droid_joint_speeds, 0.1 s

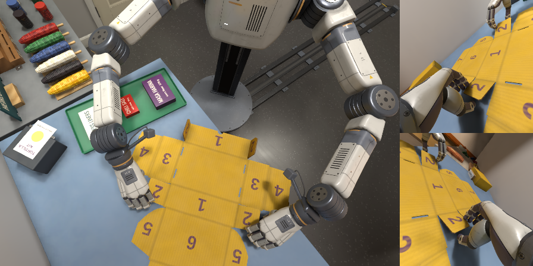R joints 70 34 -68 65 87 -45 -21, 738 -158 834, 16 15 -97, 72 65 22, 39, tips 16 20 125, 21 74 125, 4 75 125, -13 75 122, -28 77 109. L joints 77 38 -80 60 107 -41 -35, 744 206 834, 16 -16 -97, -70 67 -22, 39, tips 16 -20 125, 21 -74 125, 3 -74 126, -13 -75 121, -27 -77 109. Torso joints 586. Base. Camera 766 -9 1537, -36 -5 -93, -26 96 5

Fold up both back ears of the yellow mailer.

[0.20, -0.16, -0.10, 0.00, -0.11, -0.08, 0.29, 0.59, 0.000, 0.000, 0.000, 0.000, 0.000, 0.000, 0.000, 0.000, 0.000, 0.000, 0.000, 0.000, 0.000, 0.000, 0.000, 0.21, -0.12, -0.11, 0.10, -0.18, -0.03, 0.40, 0.59, 0.000, 0.000, 0.000, 0.000, 0.000, 0.000, 0.000, 0.000, 0.000, 0.000, 0.000, 0.000, 0.000, 0.000, 0.000, -0.008, 0.000, 0.000, 0.00]
